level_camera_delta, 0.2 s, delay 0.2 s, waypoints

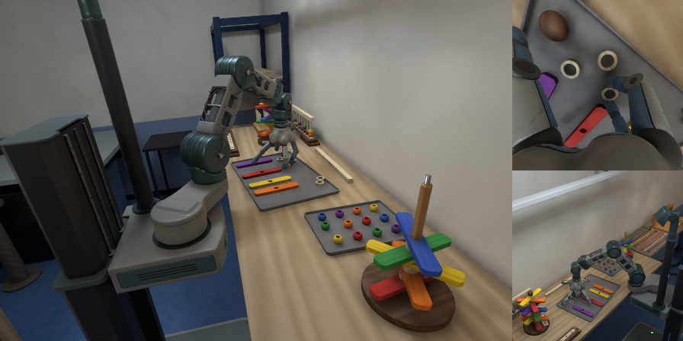R 79 472 1097, 0 100 -1, 13 0 -99, 141, tips 0 -126 136, 33 0 161, 0 33 160, -126 0 136. Base. Camera 498, -3 42 91, 100 8 0

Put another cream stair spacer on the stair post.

R500495499500500500498t500501500i497500501m500497501r499500499 B500500500
